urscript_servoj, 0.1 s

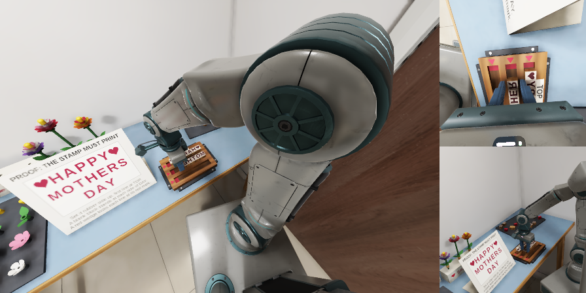R joints -22 -1 14 130 0 51 -71, 324 195 42, 0 0 -100, 95 30 0, 32. Torso joints 327. Camera -4 129 531, 59 -18 -79, -28 -96 0
servoj([-0.3856, -0.0128, 0.2466, 2.2674, 0.0071, 0.8877, -1.2476])
rq_move(181)
set_torso([0.327])

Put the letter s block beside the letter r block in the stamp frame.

servoj([-0.3812, -0.0466, 0.2421, 2.2305, 0.0166, 0.9587, -1.2620])
